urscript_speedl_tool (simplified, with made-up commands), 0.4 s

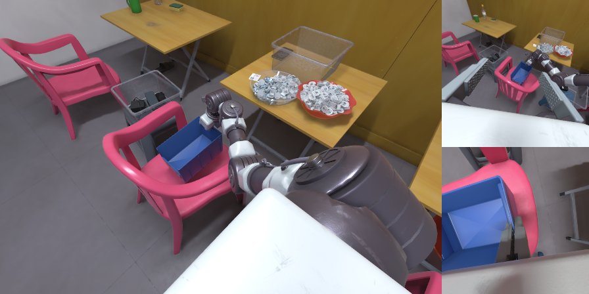R -49 679 646, -19 94 29, 71 -8 70, 2. L -334 163 166, 24 36 90, 94 15 -31, 104. Camera 1116, 0 78 62, 100 0 0

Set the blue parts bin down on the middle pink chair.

right: speedl(in_tool([-0.038, -0.043, 0.132, 0.16, 0.00, 0.04]), a=5)
right: rq_move(255)
left: speedl(in_tool([0.000, 0.000, 0.000, 0.00, 0.00, 0.00]), a=5)
left: rq_move(0)
